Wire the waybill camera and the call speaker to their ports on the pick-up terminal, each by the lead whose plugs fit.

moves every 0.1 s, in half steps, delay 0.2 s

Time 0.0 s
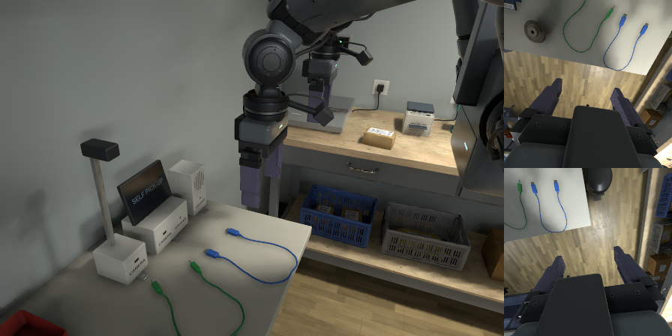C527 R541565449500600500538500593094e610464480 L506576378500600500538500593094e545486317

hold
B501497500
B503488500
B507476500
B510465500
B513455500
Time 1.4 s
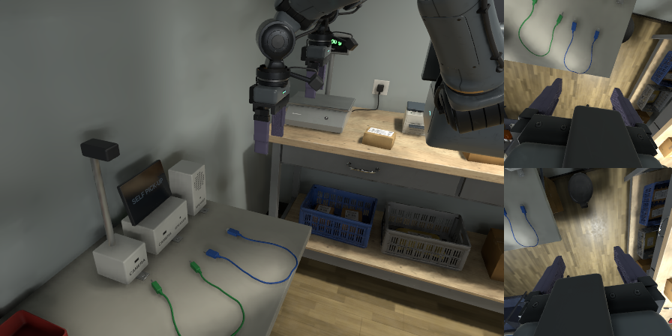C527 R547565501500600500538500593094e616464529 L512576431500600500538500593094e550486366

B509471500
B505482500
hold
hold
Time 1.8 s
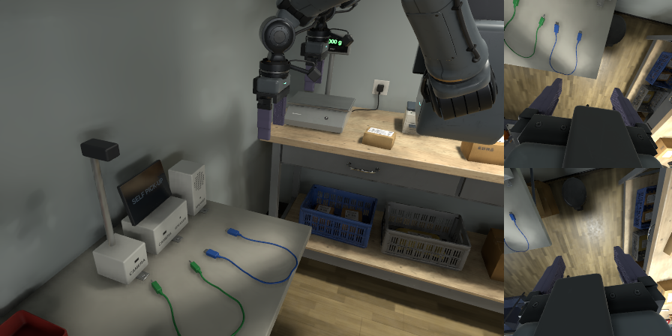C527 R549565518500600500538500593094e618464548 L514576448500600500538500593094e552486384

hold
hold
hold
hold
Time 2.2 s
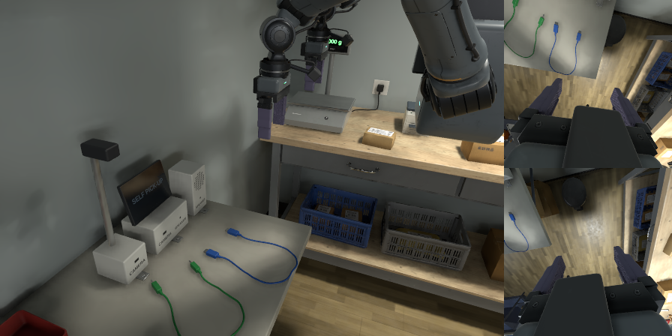C527 R549565518500600500538500593094e618464549 L514575448500600500538500593094e552486386

hold
L499500498
L495498494
L487496487502498504500
L480492479504496504500e513500482
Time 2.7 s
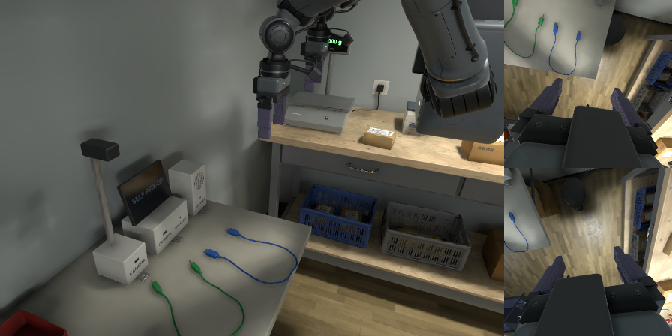C527 R549565518500600500538500593094e618464549 L514575447500600500538500593094e552486386

L475490468505496506500e520500477
L468488458506496508500e522504469
L461488448506496508500e526508462
L457488441507494510500e530510458
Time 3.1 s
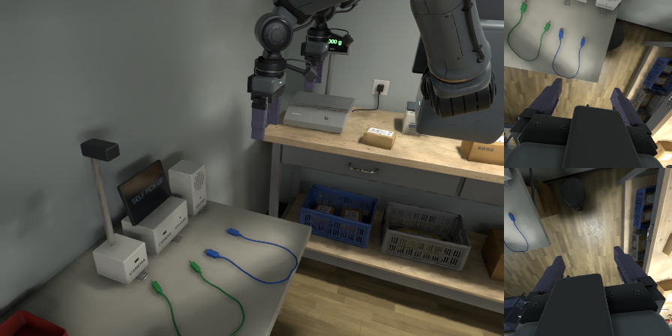C527 R549565518500600500538500593094e618464549 L509574442496600503535498594094e555486382

L457490432508494512500e535514453
L457492423511494513500e537520448
L458496416511494513500e537526445
L461504412511494513500e537532445
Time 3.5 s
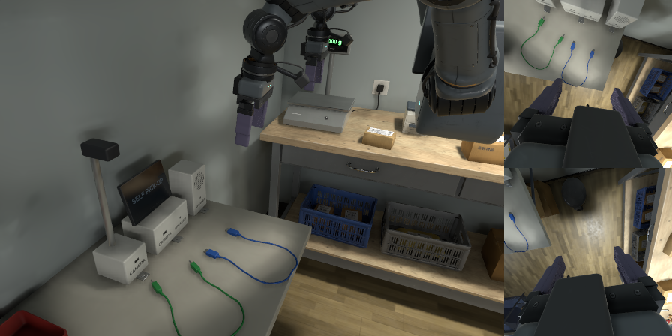C527 R549565518500600500538500593094e618464549 L499571428488599509532495595094e562489373

L465512412511494513500e536542446
L469522412511496513500e533548450
L473534415510498511500e531554451
L477544422510500511500
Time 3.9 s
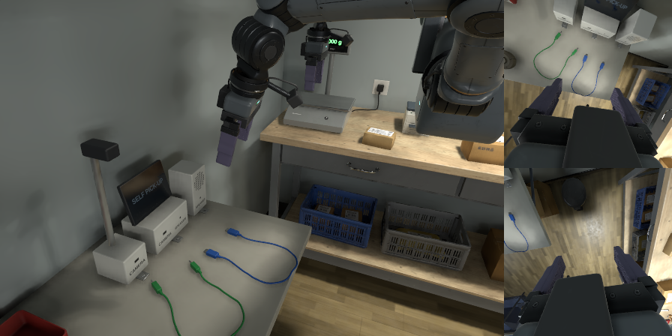C527 R549566518500600500538500593094e618464549 L491573408479596518528489595094e570496360

L479556432509502509500
L481566445507506510500e512568467
L484574459506508508500e505576470
L485578474505510506500e497578477
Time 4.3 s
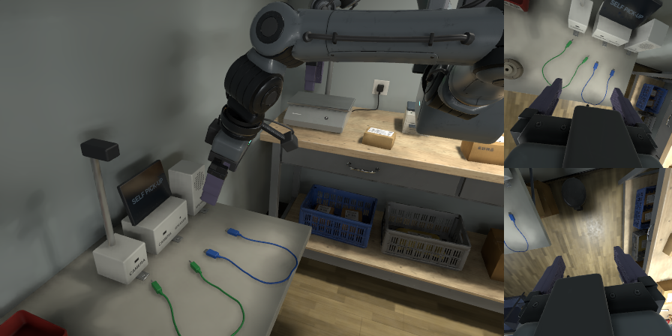C527 R549565518500600500538500593094e618464549 L486584392472593526531483594094e576509350

L484582486504514507500e491570487
L484582499502516508500e487564493
L486582512501518506500e479562499
L484576521498520505500e471556505
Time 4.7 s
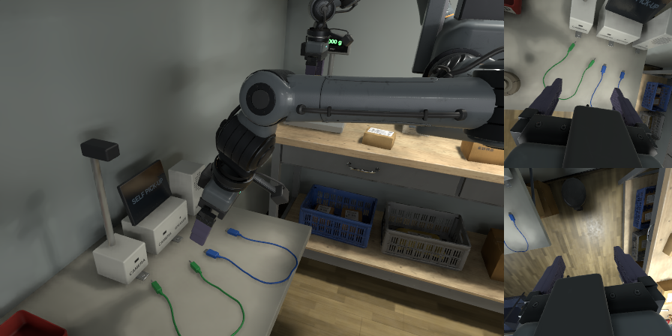C527 R549566518500600500538500593094e618464549 L482601387470590532541482589094e575526345

L482572527496520504500e468548512
L482564531495520507500e467540514
L485558532493522508500e470538515
L485548532492522506500e470534515
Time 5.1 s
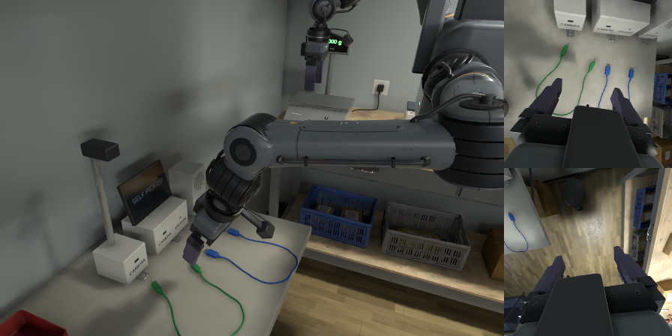C527 R549566518500600500538500593094e618464549 L479618392471589535555485582094e569538346

Re498500501 L485542532492520506500e469524518
L483532529492518506500e472514516
L484528526492518506500e471512517
L487524522493514504500e477508516
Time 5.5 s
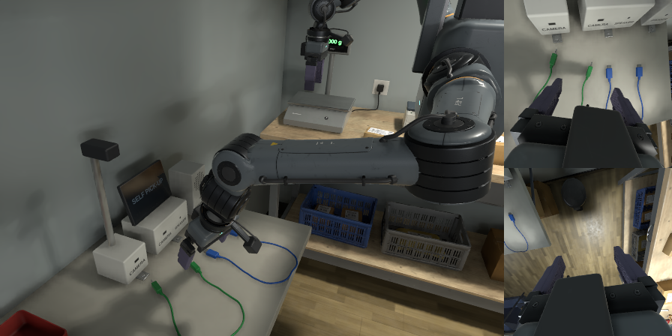C527 R549566518500600500538500593094e618464549 L475628399472589535568492573094e563545350

L490518516493512504500e484506513
L492512511495510503500e485502510
L495508507496506502500
L496502504
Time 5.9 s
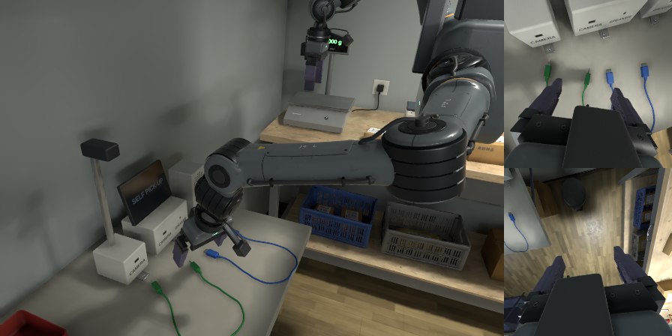C527 R549566518500600500538500593094e618464549 L472633404473590533576499565094e557548353

hold
hold
L496524509500502500460
L490546516498502501460
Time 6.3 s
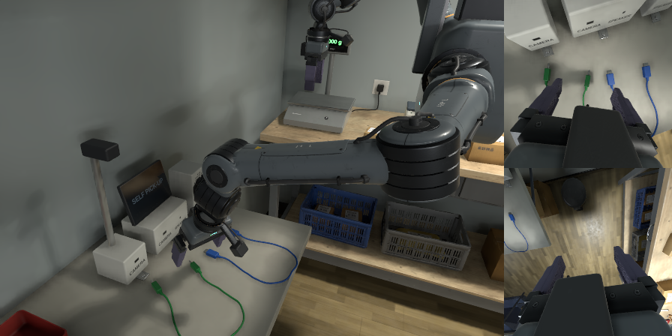C527 R549565518500600500538500593094e618464549 L472633404473591533577500564094e556548354

L490552516498500501460
L493548508
L496536502501500502460
L500524500501500502460
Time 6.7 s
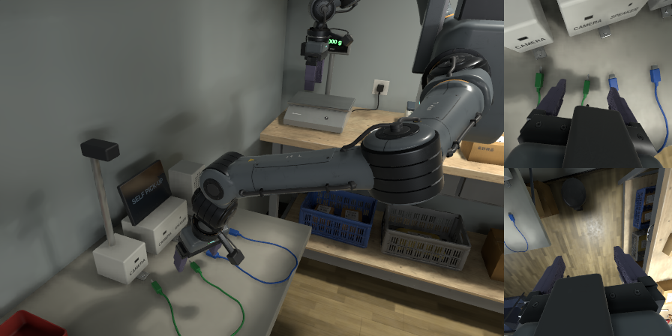C527 R549565518500600500538500593094e618464549 L470643407473591532577500563073e553551357

L500514500500500500460
L500508500500500500463
hold
hold
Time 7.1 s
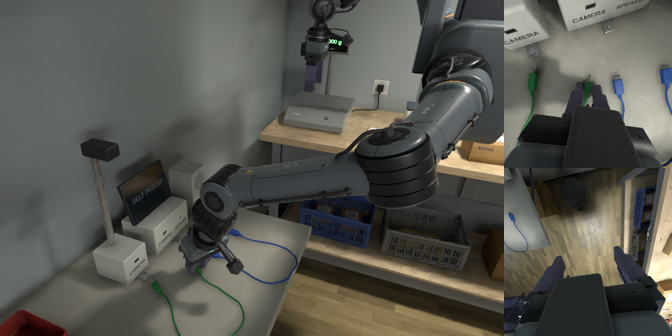C527 R549565518500600500538500593094e618464549 L470648407473591532577501563015e551553359

hold
L501478515500496500500
L502456535500490500500
L501450560500482500500
L503458581500474500500
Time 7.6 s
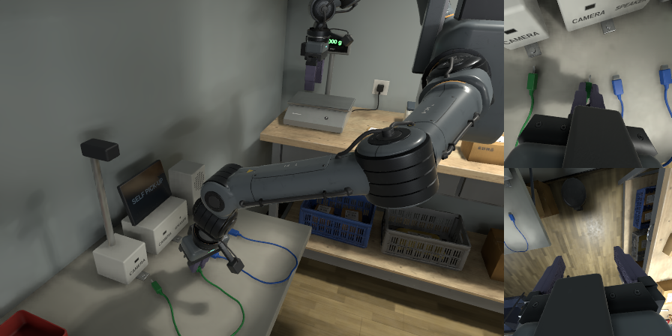C527 R549566518500600500538500593094e618464549 L470646409472590532577501564011e552553358

L504476597499472498500
L504490601500472500500
L504494601500470500500
L505496598502472499500e453516557
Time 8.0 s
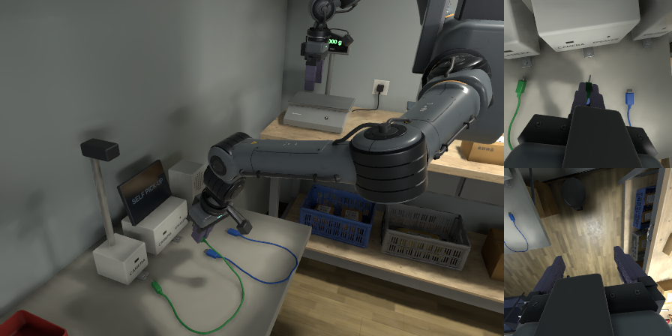C527 R549566518500600500538500593094e618464549 L470637425467591527564501577011e548553362

L504496588500476500500
L503496572500478500500
L504498552500484500500
L503498532500492500500
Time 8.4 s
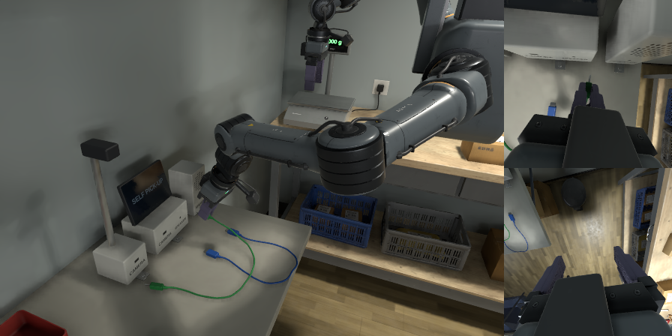C527 R549565518500600500538500593094e618464549 L471636446462591519547501588011e538557373

L501500515500496500500
L499500507
L499500503500498500500
L500500500
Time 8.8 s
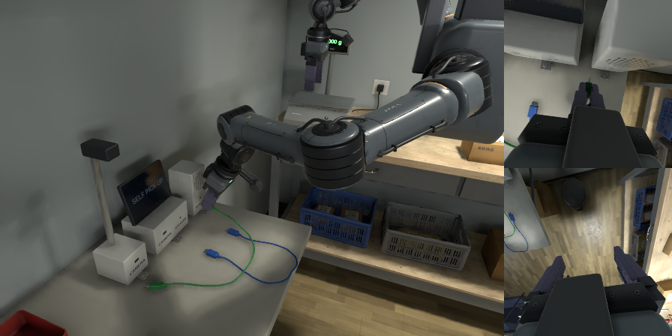C527 R549565518500600500538500593094e618464549 L472636455461591516539501592011e534559380

hold
hold
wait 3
L508504525
L513508547501498497500
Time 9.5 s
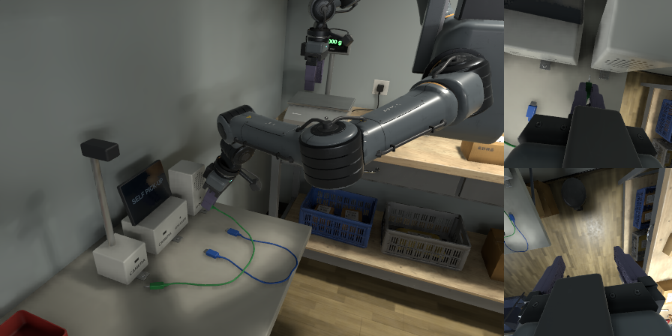C527 R549565518500600500538500593094e618464549 L472636455461591516538501592011e534559380

L511508548
L505504533
L500502518
L496502511
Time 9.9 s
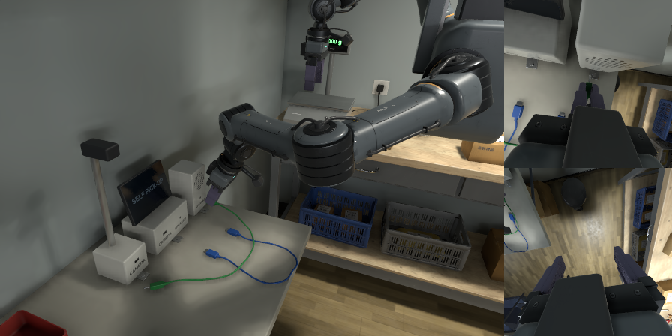C527 R549565518500600500538500593094e618464549 L474637463462591516538500593011e532561386

L494500505
L493500504
L491500504
L489500505
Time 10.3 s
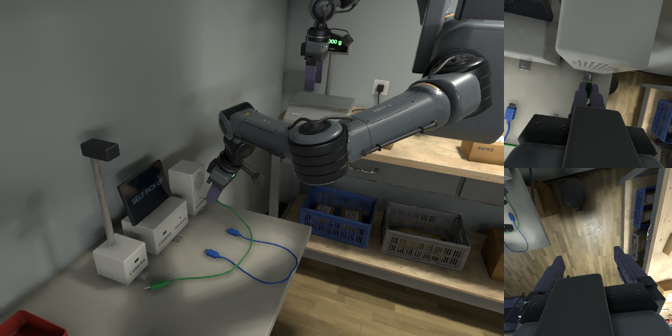C527 R549565518500600500538500593094e618464549 L473638465462591516538500593011e531561388

L488498504
L490498503
L493498504
hold
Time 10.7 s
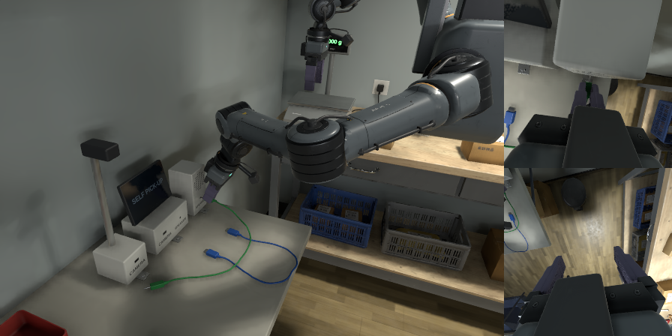C527 R549565518500600500538500593094e618464549 L471638466462591516538500593011e530561390

hold
L489496505e496490502
L482496509502500504500e495492507
L476494510
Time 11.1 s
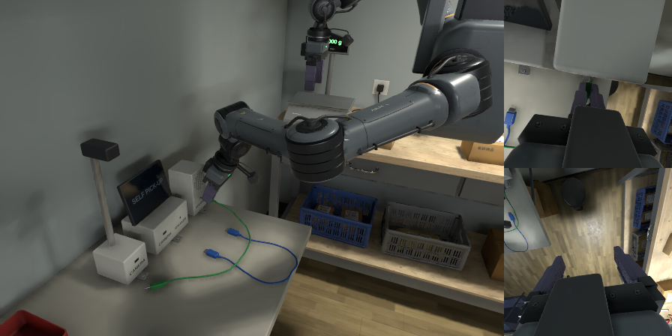C527 R549566518500600500538500593094e618464549 L471638466462591515538500593011e530562391

L476492510
L476492510503500505500
hold
hold
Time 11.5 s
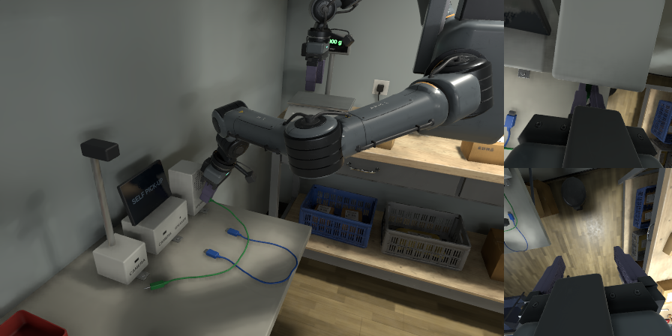C527 R550566518500600500538500593094e618464549 L469638467463592515538500593011e528560392

hold
L495496503502498504500
L503500501501498502500
L504500500
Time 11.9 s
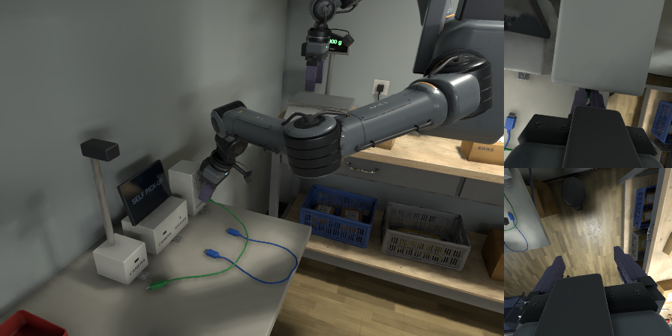C527 R549566518500600500538500593094e618464549 L468638467462591515538500592011e528560393

hold
L504500500
hold
L503498501
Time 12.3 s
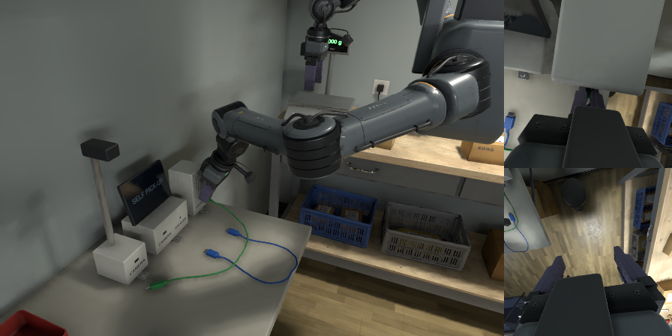C527 R549565518500600500538500593094e618464550 L468638467461591515537500593011e529561392

L491496504501502502500
L482492509502502504500
L479490508
L479490508
hold
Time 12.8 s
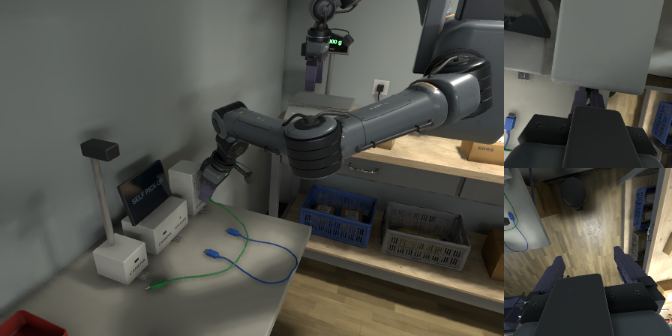C527 R549566518500600500538500593094e618464549 L468638467462591516538500592011e529561392

hold
L493496504502498504500
L502498499503498501500
L504500500
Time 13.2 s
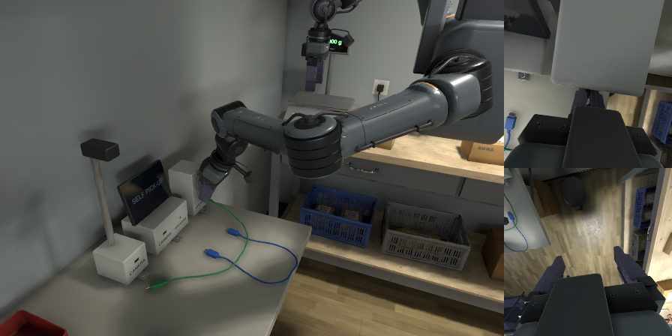C527 R550566518500600500538500593094e618464549 L468638467462591515538500592011e528561393

hold
hold
L504500500500502500517
hold
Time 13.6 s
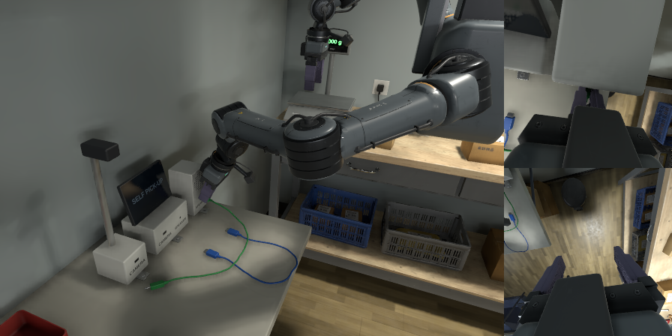C527 R549565518500600500538500593094e618464550 L468638467461591516537500593011e529561392

L504500500499500498500
hold
hold
hold
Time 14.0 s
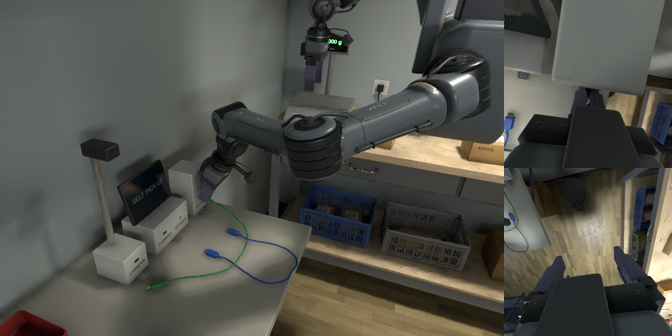C527 R549565518500600500538500593094e618464549 L468638467462591516537500593015e529561392

L499494498
L502474490500498500500
L501454475500494500500
L492464444500482500500
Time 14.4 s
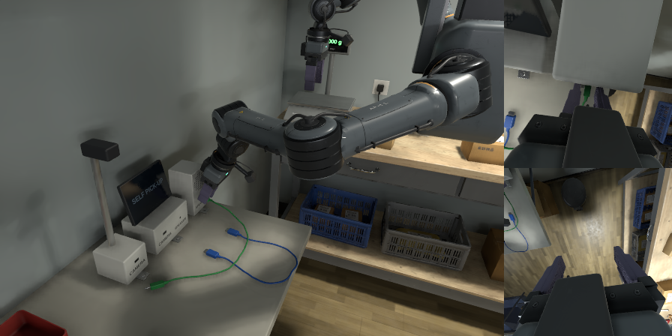C527 R549565518500600500538500593094e618464549 L469637467462591516537500593028e529561392

L481484413500468500500
L478496399498462501500e518486460
L477500395498462501500e519484462
L477500395500462500500
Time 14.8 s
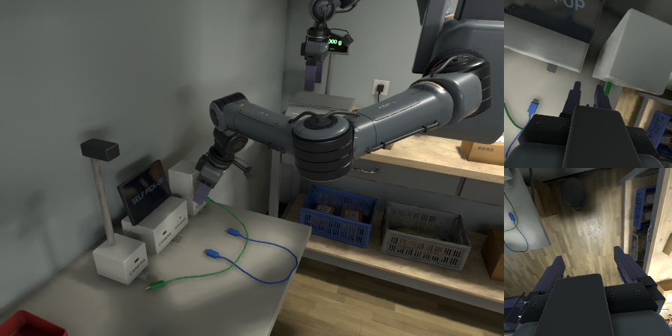C527 R549566518500600500538500593094e618464550 L466630453459591509521500598028e531558385

L476500394500462500500
L477500395500462500500
L479500396500462500500
L478502394498462501500
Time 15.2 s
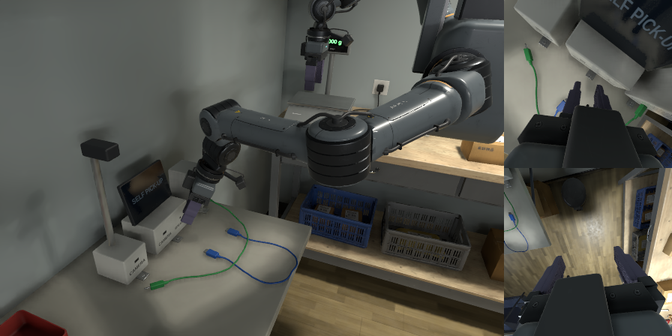C527 R549566518500600500538500593094e618464550 L461630429458591497491500600028e536555377

L479502396498464501500
L480508407500474500500
L483514417500484500500
L488514441498492501500
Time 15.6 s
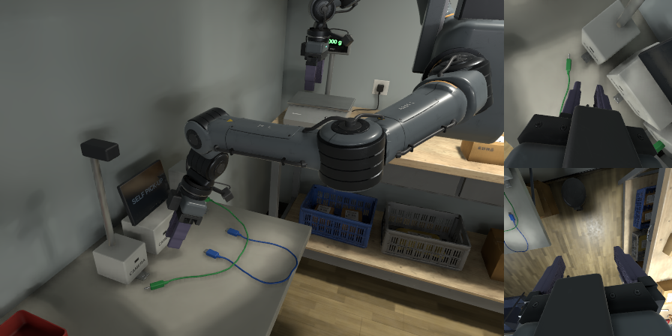C527 R549565518500600500538500593094e618464550 L456631406461591485465500594028e539554372

L492510466e504494494
L496506482
L498502492
hold
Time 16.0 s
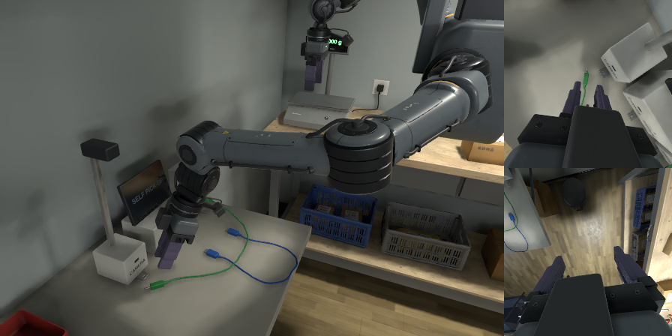C527 R549566518500600500538500593094e618464550 L454634395461591482460501591028e541554369

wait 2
L500500500
L499504498
L491524496
L486544494502498499500
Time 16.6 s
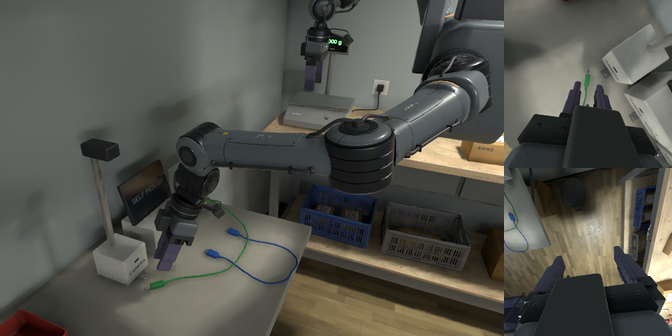C527 R549565518500600500538500593094e618464549 L454634394461591482460501592028e541554369

L487550496
L491544496
L496534497
L499524498500500500472
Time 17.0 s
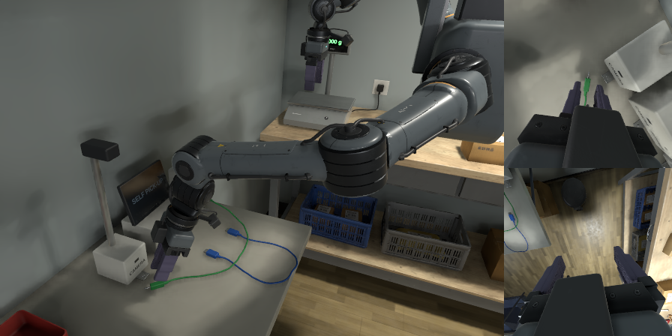C527 R549565518500600500538500593094e618464549 L451642393462591483459500591028e540557371

L500514500
L500506500
L500502500
hold
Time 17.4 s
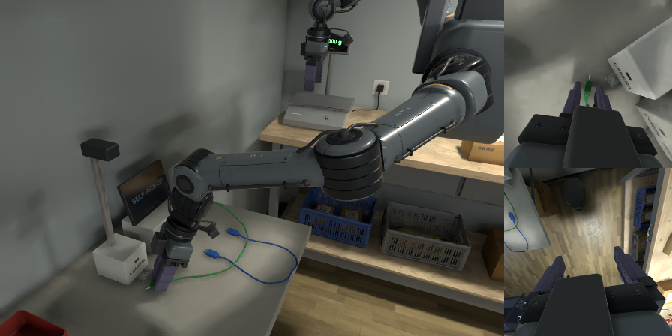C527 R549565518500600500538500593094e618464549 L451647393462591483459500591028e539559373

hold
hold
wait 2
L502474508500506500500
L504448518500512500500
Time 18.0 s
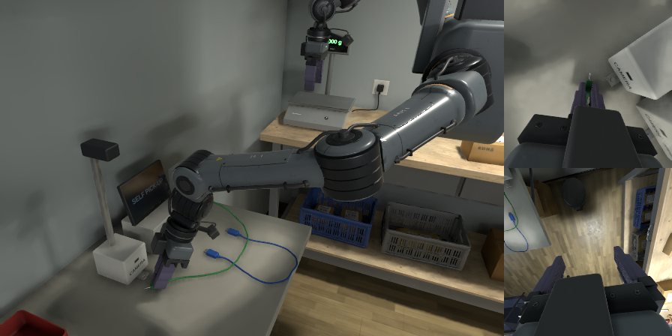C527 R549565518500600500538500593094e618464549 L451648393462591483459500591011e540559373

L508440530500518500500
L512448541500524500500
L513464549500530500500
L513480547500534500500
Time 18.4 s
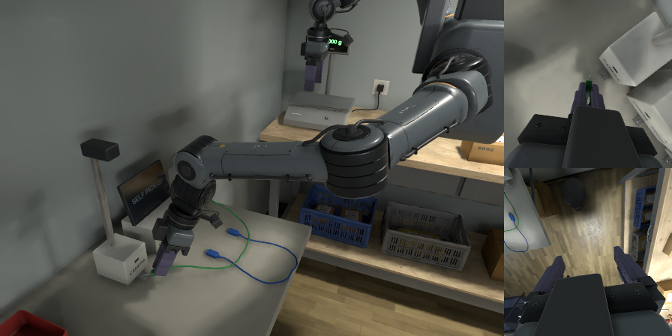C527 R549565518500600500538500593094e618464550 L452639397460591486467500594011e541556370

L513490549500534500500
L514496551500534500500e501492497
L516500555500534500500
L516500555500534500500
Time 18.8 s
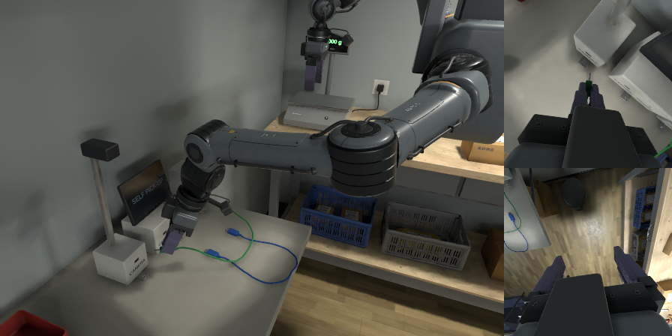C527 R549565518500600500538500593094e618464550 L455633407458591496491500600011e542554368

L518502554500534500500
L515502553500534500500
L514502546502530499500
L513500540502524499500
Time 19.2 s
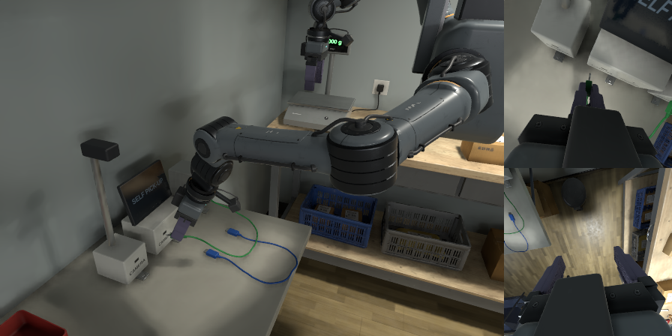C527 R549565518500600500538500593094e618464549 L459633419458591507517501599011e542554368

L509500527500518500500
L504500516500510500500
L502500508500504500500
L503500505500502500500
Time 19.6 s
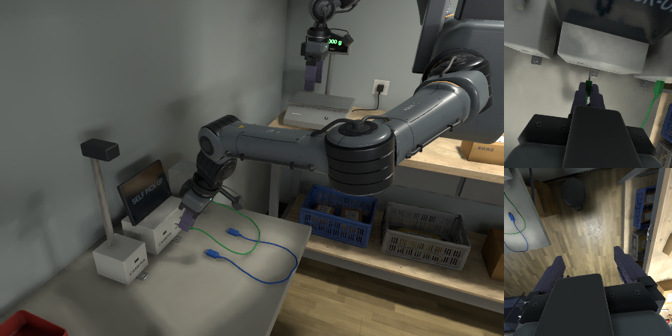C527 R549565518500600500538500593094e618464549 L461633428460591515536500593011e542554369

L501500502500502500500
hold
hold
L500500500
